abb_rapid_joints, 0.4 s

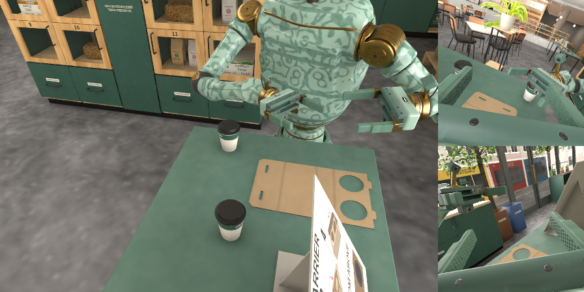R joints 64 13 -70 110 27 -20 -142, 459 186 201, 27 96 8, 96 -27 -2, 110. L joints -3 51 38 130 -79 62 -49, 440 299 253, 61 -79 -7, -78 -62 10, 110. Torso joints 231. Base. Camera 1121 464 666, -58 -51 -63, -64 77 -3
T_ROB_R: MoveAbsJ [64.1,13.1,-69.8,109.9,27.1,-20.3,-141.6], vmax, fine, tool0;
T_ROB_R: g_MoveTo 110.0;
T_ROB_L: MoveAbsJ [-2.7,51.2,38.4,130.1,-78.8,62.1,-49.0], vmax, fine, tool0;
T_ROB_L: g_MoveTo 110.0;
Set_torso [230.9];
Set_base [0.0,0.0,0.0];

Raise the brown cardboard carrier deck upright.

T_ROB_R: MoveAbsJ [65.8,13.1,-72.5,109.6,30.2,-22.8,-143.5], vmax, fine, tool0;
T_ROB_L: MoveAbsJ [-2.7,51.3,38.6,130.1,-78.8,62.1,-48.9], vmax, fine, tool0;
Set_torso [230.1];
